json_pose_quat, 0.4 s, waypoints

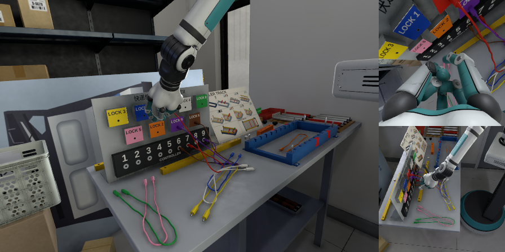R 466 582 240, 62 19 -76, -72 -26 -65, 24, tips 0 16 123, 15 -5 147, -15 -20 76, 12 -15 98, -15 -5 147. Base. Camera -194 640 386, 94 -23 -27, -25 -97 -7
{"arm": {"position": [0.466, 0.582, 0.240], "rotation": [0.274, -0.766, 0.544, -0.208], "gripper": 0.024, "thumb": [0.000, 0.016, 0.123], "index": [0.015, -0.005, 0.147], "middle": [-0.015, -0.020, 0.076], "ring": [0.012, -0.015, 0.098], "little": [-0.015, -0.005, 0.147]}, "base": [0.000, 0.000, 0.000]}

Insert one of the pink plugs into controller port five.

{"arm": {"position": [0.423, 0.628, 0.096], "rotation": [0.286, -0.666, 0.628, -0.285], "gripper": 0.031, "thumb": [0.000, 0.027, 0.105], "middle": [-0.013, -0.017, 0.092], "ring": [0.012, -0.017, 0.094], "little": [-0.015, -0.006, 0.147]}}
